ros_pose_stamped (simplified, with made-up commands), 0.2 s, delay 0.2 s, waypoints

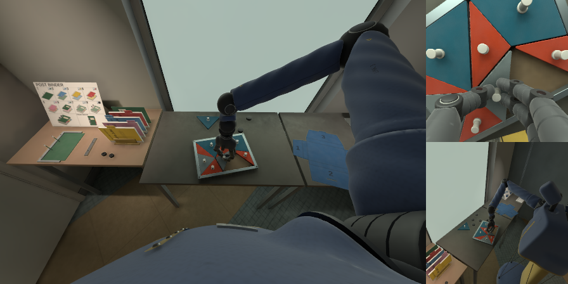R 560 -126 52, -1 -1 -100, -49 -87 2, 3, tips 0 -15 177, 15 8 177, -15 13 179. Base. Camera 131 -13 767, 60 -6 -80, -11 -99 0
pose: {position: {x: 0.5601, y: -0.1259, z: 0.0522}, orientation: {x: 0.967, y: -0.253, z: -0.004, w: 0.007}}
gripper: {position: 0.0030}
thumb: {thumb_x: 0.0000, thumb_y: -0.0151, thumb_z: 0.1767}
index: {index_x: 0.0152, index_y: 0.0082, index_z: 0.1772}
middle: {middle_x: -0.0152, middle_y: 0.0127, middle_z: 0.1787}
base: {forward: 0.0000, left: 0.0000, turn_left: 0.000}

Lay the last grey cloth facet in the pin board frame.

pose: {position: {x: 0.5625, y: -0.1221, z: 0.0422}, orientation: {x: 0.966, y: -0.259, z: -0.001, w: 0.004}}
gripper: {position: 0.0000}
thumb: {thumb_x: 0.0000, thumb_y: -0.0121, thumb_z: 0.1757}
index: {index_x: 0.0152, index_y: 0.0091, index_z: 0.1777}
middle: {middle_x: -0.0152, middle_y: 0.0077, middle_z: 0.1768}
base: {forward: 0.0000, left: -0.0001, turn_left: -0.001}
